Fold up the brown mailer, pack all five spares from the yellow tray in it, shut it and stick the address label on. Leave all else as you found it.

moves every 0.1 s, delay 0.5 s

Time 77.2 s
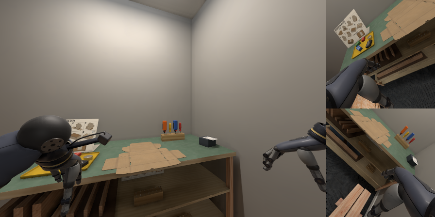C500 R601553338500600500453500588096t515488623i521606624m504606625r487607622l472604602e627551255 L433561330500600500546500411096t515512623i521394624m504394625r487393622l472396602e392559267 E472500

hold
R500499500 L500499500
R500496500e500496500 L500496500e500496500
R500492500e500492500 L500491500e500492500
R500488499e500487499 L500488499e500488500
R500484499e500484499 L500485499e499484500
R500480500e500480500 L500481500e499480500
R500477500e500478501 L500477500e500478500
R500475500e500477502 L500474500e501476500
R500473500e499476502 L500472500e501475500
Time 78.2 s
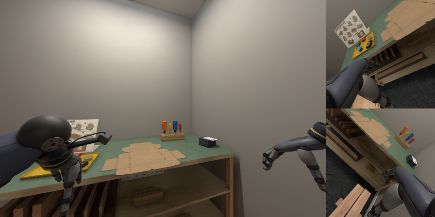C500 R601553338500600500453500589096t515488623i521606624m504606625r487607622l472604602e627551255 L433561330500600500546500411096t515512623i521394624m504394625r487393622l472396602e392559267 E472500

R500476500e499478501 L500476500e501478500
R500482500e500482500 L500483500e500483500
R499483500e500483500 L500483500e499483500
R499482500e500482500 L500482500e499482500
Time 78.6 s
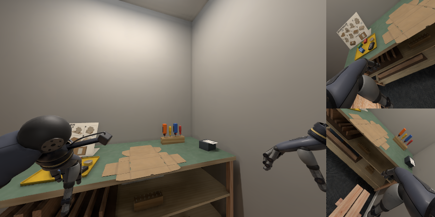C500 R601553338500600500453500589096t515488623i521606624m504606625r487607622l472604602e627551255 L433561330500600500546500411096t515512623i521394624m504394625r487393622l472396602e392559267 E472500

R500480499e500480500 L499480500e500480500
R500480499e500480500 L499480499e500481500
R500481500e500481500 L500481499e500481500
R500481500e500481500 L500482500e500481500
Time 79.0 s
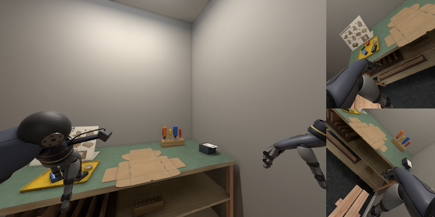C500 R601552338500600500453500589096t515488623i521606624m504606625r487607622l472604602e626550256 L433559330500600500546500411096t515512623i521394624m504394625r487393622l472396602e393558267 E472500

R500481500e500481500 L500481500e500481500
R500481500e500481500 L500481500e500481500
R500481500e500481500 L500481500e500481500
R500481500e500481500 L500481500e500481500
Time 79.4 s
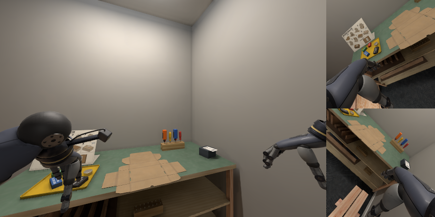C500 R601552337500600500453500589096t515488623i521606624m504606625r487607622l472604602e626551255 L433559330500600500546500411096t515512623i521394624m504394625r487393622l472396602e393558267 E472500

R500481500e500481500 L500481500e500481500
R500481500e500481500 L500481500e500481500
R500481500e500481500 L500481500e500481500
R500481500e500481500 L500481500e500481500
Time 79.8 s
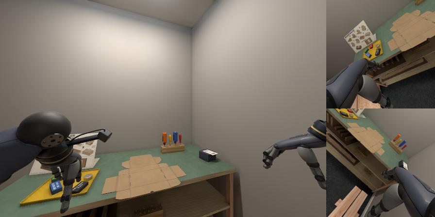C500 R601552337500600500453500589096t515488623i521606624m504606625r487607622l472604602e626550255 L433560330500600500546500411096t515512623i521394624m504394625r487393622l472396602e393558267 E472500

R500481500e500481500 L500482499e500482500
R499482499e500482499 L500482499e499482500
R499481499e500481499 L499481500e500481500
R500480500e500481500 L499480500e500480500
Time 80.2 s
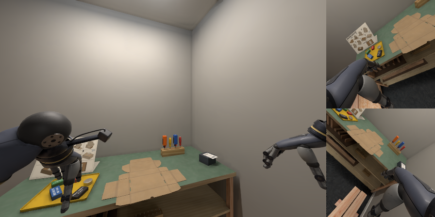C500 R601552338500600500453500589096t515488623i521606624m504606625r487607622l472604602e626550255 L433560330500600500546500411096t515512623i521394624m504394625r487393622l472396602e393558267 E472500

R500480500e500481501 L500480500e500480500
R500481500e500481500 L500481500e500481500
R500482500e500481500 L500482500e500482500
R500481500e500481500 L500481500e500481500
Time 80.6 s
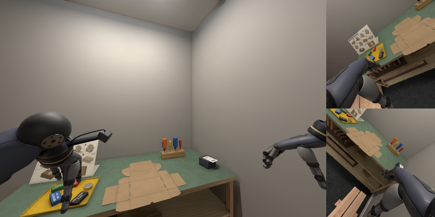C500 R601552338500600500453500589096t515488623i521606624m504606625r487607622l472604602e626551255 L433560330500600500546500411096t515512623i521394624m504394625r487393622l472396602e393558267 E472500

R500480500e500481500 L500480500e500480500
R500481499e500481500 L500481499e500481500
R500482499e500482499 L500482499e500482500
R500483500e500482499 L500483500e500483500
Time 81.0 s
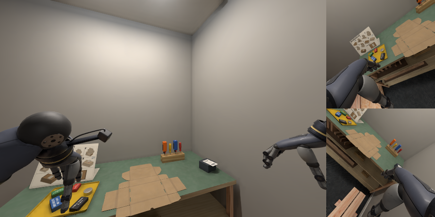C500 R601552338500600500453500589096t515488623i521606624m504606625r487607622l472604602e626550255 L433560330500600500546500411096t515512623i521394624m504394625r487393622l472396602e393558267 E472500

R500485500e501483499 L500485500e499484500
R499489500e501486498 L500489500e498487500
R499493500e500491499 L499493500e499491500
hold
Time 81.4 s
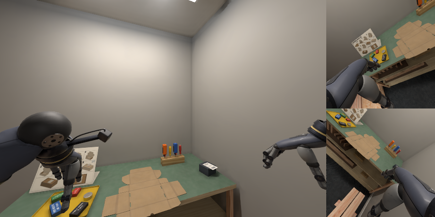C500 R601552338500600500453500589096t515488623i521606624m504606625r487607622l472604602e626550255 L433560330500600500546500411096t515512623i521394624m504394625r487393622l472396602e393558267 E472500

hold
hold
hold
hold
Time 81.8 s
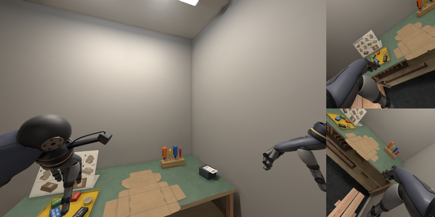C500 R601554338500600500453500588096t515488623i521606624m504606625r487607622l472604602e627552255 L433562330500600500546500411096t515512623i521394624m504394625r487393622l472396602e392559267 E472500

E504508
E516531
R500499500 E534563
E551596
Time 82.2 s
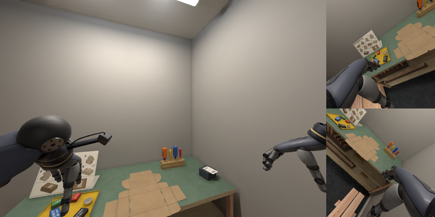C500 R601554338500600500453500589096t515488623i521606624m504606625r487607622l472604602e627551255 L433561330500600500546500411096t515512623i521394624m504394625r487393622l472396602e392559267 E472500

E563620
E568629
E564621
E552598
E534563
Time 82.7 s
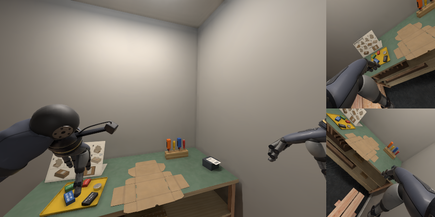C506 R607551331500600500459500591096t515488623i521606624m504606625r487607622l472604602e628549247 L439559333500600500541500409096t515512623i521394624m504394625r487393622l472396602e395557272 E476506

hold
hold
hold
hold
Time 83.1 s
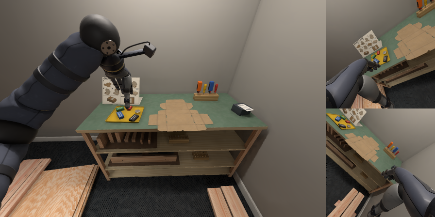C536 R631539298500600500485500599096t515488623i521606624m504606625r487607622l472604602e628537211 L470547346500600500514500401096t515512623i521394624m504394625r487393622l472396602e411545300 E492536

hold
hold
R493515514497496499500 L497519506500507500500e482504495
R486531528495492498500 L494539513500515500500e467509490
